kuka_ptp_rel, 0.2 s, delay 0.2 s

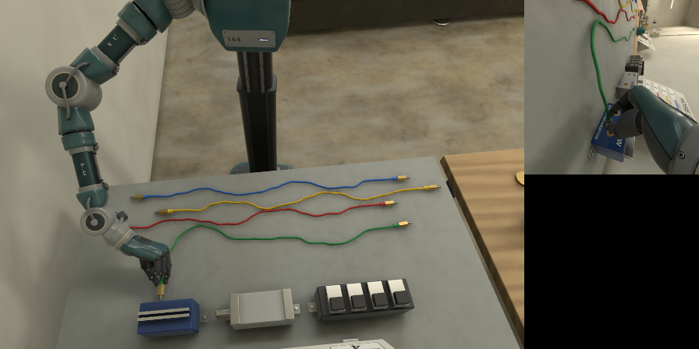R joints 65 44 -102 60 -11 36 13, 650 -181 44, 71 22 -67, -29 96 0, 0, tips 15 36 125, 16 58 126, 7 46 62, -10 43 56, -22 42 51. Torso joints 843. Base. Camera 843 141 910, -53 -8 -85, -10 99 -4

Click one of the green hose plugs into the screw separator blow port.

PTP_REL {A1 0.12, A2 -1.12, A3 0.10, A4 -1.94, A5 -0.01, A6 0.90, A7 0.23}
GRIP(0.0)
